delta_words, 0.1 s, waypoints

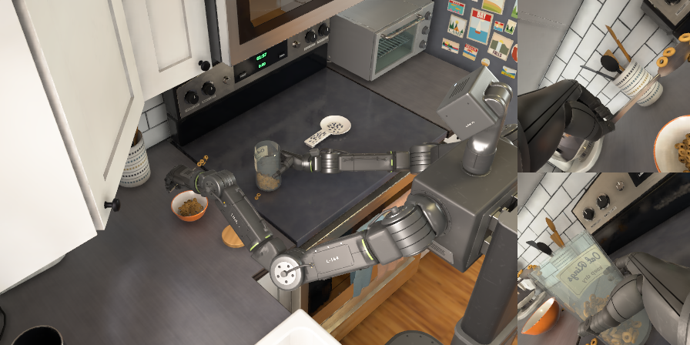R -23 1223 1340, -87 17 -46, -47 -4 88, 77, tips 14 -6 104, 17 85 105, 3 82 107, -11 83 103, -23 89 85. L -291 1122 1167, -50 83 24, 64 54 -55, 0, tips 13 -32 104, 18 -43 106, 3 -43 104, -11 -41 102, -23 -40 92. Camera 1293, -3 68 73, 100 4 0

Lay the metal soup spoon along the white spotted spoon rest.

R right 6 away 2 tipaway 0 close 12t500499500i500499501m500501500r500501500 L right 24 up 8 away 17 tipaway 0t501474487i497522488m500502499r501504499l500500500
